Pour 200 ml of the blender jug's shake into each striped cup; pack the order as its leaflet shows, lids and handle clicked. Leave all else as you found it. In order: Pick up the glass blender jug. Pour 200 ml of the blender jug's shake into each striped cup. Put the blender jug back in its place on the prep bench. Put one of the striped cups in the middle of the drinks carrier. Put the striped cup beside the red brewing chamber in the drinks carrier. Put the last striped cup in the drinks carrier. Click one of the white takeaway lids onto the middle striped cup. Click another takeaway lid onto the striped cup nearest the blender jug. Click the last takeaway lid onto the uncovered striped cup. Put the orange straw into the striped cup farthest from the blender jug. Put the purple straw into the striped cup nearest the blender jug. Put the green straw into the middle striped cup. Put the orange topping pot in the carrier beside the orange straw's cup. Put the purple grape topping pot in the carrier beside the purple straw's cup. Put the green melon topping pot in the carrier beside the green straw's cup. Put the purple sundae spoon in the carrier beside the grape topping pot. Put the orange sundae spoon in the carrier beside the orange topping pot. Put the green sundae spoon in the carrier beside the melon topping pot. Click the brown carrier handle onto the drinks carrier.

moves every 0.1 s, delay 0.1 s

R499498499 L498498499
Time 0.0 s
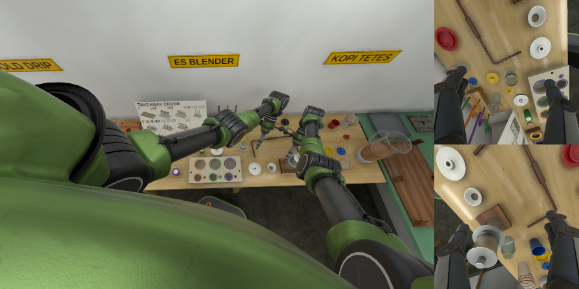C566 R605714344500600500538500592126t500425646i512574647m488574647e580628285 L562703356500600500462500408126t500575645i512426647m488426647e508617317 E523565

R501496502503506500500 L496495508501495498500
R504493507507514501500 L493490523503487495500
R509487510512525503500 L484482540505476491500
R513480510516534505500 L473474552506466487500
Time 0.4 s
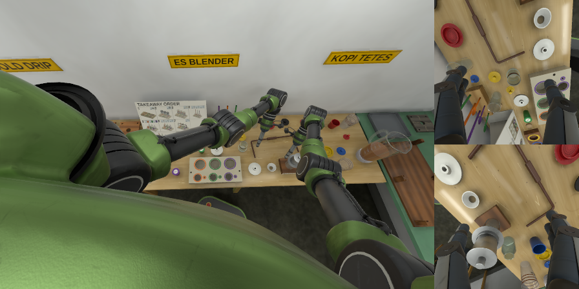C566 R606712346499600506551495586126t500425646i512574647m488574647e581630282 L561700363504600503474504404126t500575645i512426647m488426647e504620318 E523565

R515472503519541508500 L458467556506460485500
R516465495520543511500 L445463552504458484500
R516456485520543512500 L434460541503460484500
R517446477520543513500 L426458530502461484500
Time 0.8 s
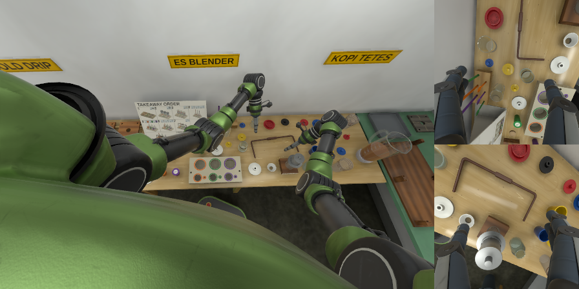C566 R612701347497596530586487549126t500425646i512574647m488574647e582641266 L545688381518597514523510403126t500575645i512426647m488426647e484634316 E523565

R518437471519544512500 L422457518502463484500
R519429468518545511500 L421456508503464483500
R519424467516546510500 L422454500504464483500
R519421466515546510500 L423452494506464483500
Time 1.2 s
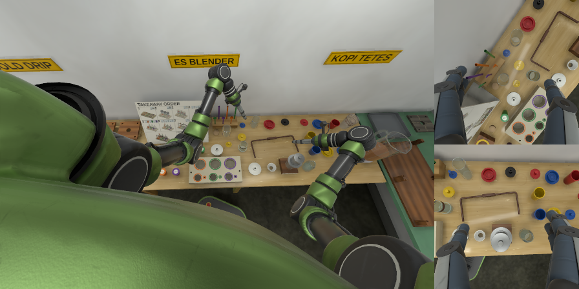C566 R619678338507587548600494496126t500425646i512574647m488574647e576649248 L519673387528592527563504422126t500575645i512426647m488426647e466645306 E523565

R519421466514547509500 L426449493507462484500
R518421465513547509500 L429446493509461484500
R517423463514547508500 L431444496510459485500
R516425461515546507500 L432443499510457486500
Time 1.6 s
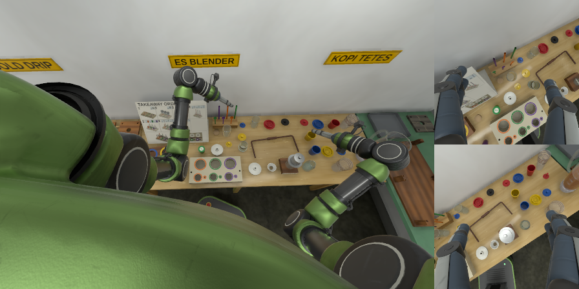C565 R626651326526581553583510444126t500425646i512574647m488574647e571653238 L494655385527583549591495458126t500575645i512426647m488426647e456652290 E523565

R514434463514541505500 L433443500508456487500
R512444467513535502500 L434445498506456488500
R508462476509524501500 L441451496505461489500
R504480486506513500500 L451460494504467490500
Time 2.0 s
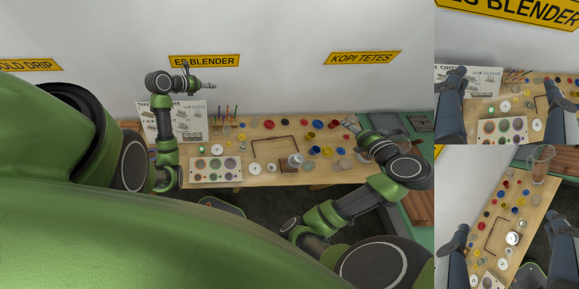C565 R631631315545575549551524417126t500425646i512574647m488574647e567654234 L471636385510575565598482507126t500575645i512426647m488426647e452654283 E523565

R502493495 L467473494503477493500
L482486496
hold
hold
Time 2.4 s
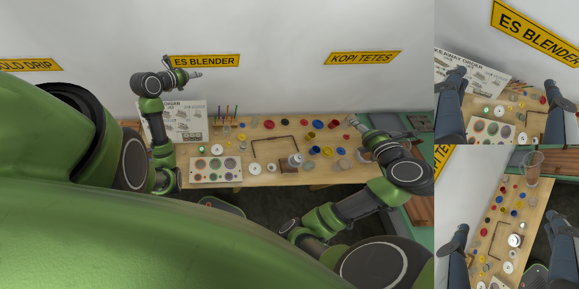C565 R632629314547574549548526416126t500425646i512574647m488574647e566654234 L463629384501573568593475525126t500575645i512426647m488426647e452654281 E523565

L500499499500500500500
hold
R499499498
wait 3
R499499498 L499499499
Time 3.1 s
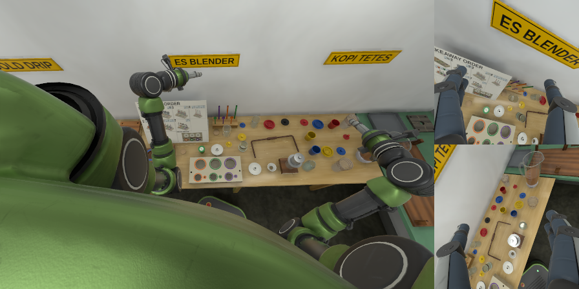C565 R631629314547574549548525416126t500425646i512574647m488574647e566654233 L463629384501574568593475525126t500575645i512426647m488426647e452654281 E523565

hold
L499499498
L499499498
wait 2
L500499499498499505500
L501499499496499511500
L501499500495499516500
